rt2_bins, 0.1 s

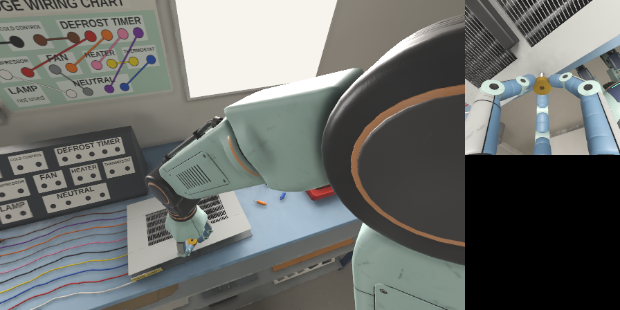R 314 213 93, 0 0 -100, -88 -47 0, 20, tips 0 -19 146, 16 9 146, -14 8 146. Base. Camera 54 185 633, 69 -22 -69, -30 -95 0

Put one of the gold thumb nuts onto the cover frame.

0 128 128 126 128 128 128 246 128 128 128 128 128 128 128 128 128 128 128 128
